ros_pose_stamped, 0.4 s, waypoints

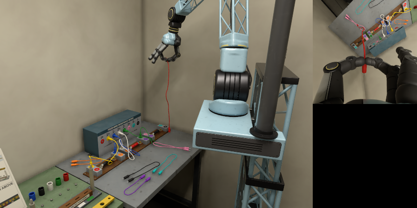R 448 -478 590, 19 -4 -98, 83 53 14, 0, tips 0 -11 159, 30 96 176, 0 9 162, -30 104 173. Base. Camera 78 1042 832, 26 -91 -32, -96 -28 1
pose: {position: {x: 0.4478, y: -0.4781, z: 0.5901}, orientation: {x: 0.482, y: 0.871, z: 0.029, w: 0.094}}
gripper: {position: 0.0000}
thumb: {thumb_x: 0.0000, thumb_y: -0.0111, thumb_z: 0.1588}
index: {index_x: 0.0303, index_y: 0.0957, index_z: 0.1758}
middle: {middle_x: 0.0000, middle_y: 0.0087, middle_z: 0.1615}
ring: {ring_x: -0.0303, ring_y: 0.1037, ring_z: 0.1730}
base: {forward: 0.0000, left: 0.0000, turn_left: 0.000}

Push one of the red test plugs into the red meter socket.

pose: {position: {x: 0.4478, y: -0.4781, z: 0.5902}, orientation: {x: 0.488, y: 0.867, z: 0.030, w: 0.093}}
thumb: {thumb_x: 0.0000, thumb_y: 0.0108, thumb_z: 0.1424}
index: {index_x: 0.0303, index_y: 0.0953, index_z: 0.1760}
middle: {middle_x: 0.0000, middle_y: -0.0252, middle_z: 0.1330}
ring: {ring_x: -0.0303, ring_y: 0.1085, ring_z: 0.1696}
base: {forward: 0.0001, left: 0.0000, turn_left: 0.000}
